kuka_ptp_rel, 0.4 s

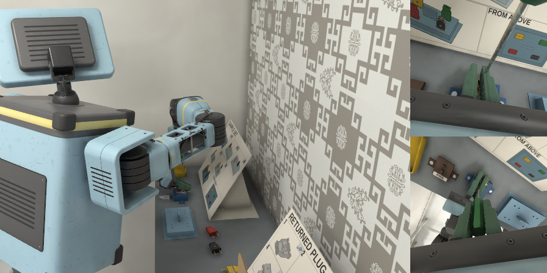R joints 104 10 -93 70 -87 88 -115, 534 -31 184, 0 -1 -100, -9 -100 1, 18. L joints 34 1 -31 88 -150 50 -20, 548 -47 44, 57 -63 -52, -74 -67 0, 7. Torso joints 499. Base. Camera -632 -897 812, 79 51 -35, 55 -84 1

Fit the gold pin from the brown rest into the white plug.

R: GRIP(0.0)
L: PTP_REL {A1 0.56, A2 -0.05, A3 0.21, A4 1.87, A5 -0.53, A6 2.19, A7 1.24}
L: GRIP(8.5)
